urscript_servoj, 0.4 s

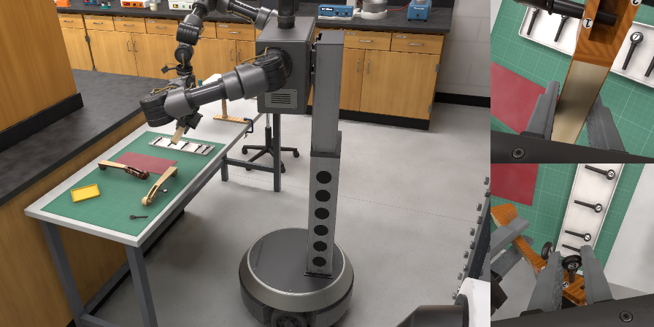R joints 115 5 -119 106 -54 12 -6, 492 -38 1038, 8 8 -99, 29 -96 -5, 19. L joints 77 26 -93 122 -61 -42 76, 487 45 947, 44 -39 -81, -88 1 -48, 27. Torso joints 793. Base. Camera -165 1629 1759, 20 -84 -51, -98 -21 -4
servoj([2.0129, 0.0870, -2.0756, 1.8498, -0.9488, 0.2073, -0.1107]) # right
rq_move(210) # right
servoj([1.3405, 0.4474, -1.6270, 2.1258, -1.0681, -0.7307, 1.3310]) # left
rq_move(192) # left
set_torso([0.793])
set_base([0.000, 0.000, 0.0000])

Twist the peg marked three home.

servoj([2.0076, 0.0846, -2.0739, 1.8641, -0.9485, 0.1935, -0.0980]) # right
rq_move(255) # right
servoj([1.3459, 0.4514, -1.6122, 2.1099, -1.0763, -0.6826, 1.3948]) # left
rq_move(255) # left
set_base([0.000, 0.000, 0.0001])
